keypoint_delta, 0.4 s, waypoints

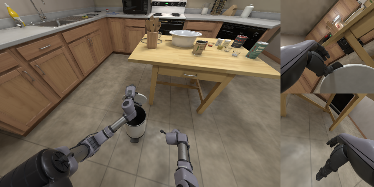R 275 842 295, 0 100 0, 74 0 67, 96, tips 15 -12 123, 26 105 124, 5 106 125, -16 106 122, -40 102 103. L -55 570 581, 4 69 72, -3 72 -69, 30, tips 15 -25 125, 23 -70 125, 5 -70 125, -13 -70 122, -33 -71 109. Base. Head 48 46. Camera 1196, 0 72 69, 100 0 0

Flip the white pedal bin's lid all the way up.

R500500500500501499500501499 L502486582498505490498515488t500498500i500500499r500500500l500500500 B500500500
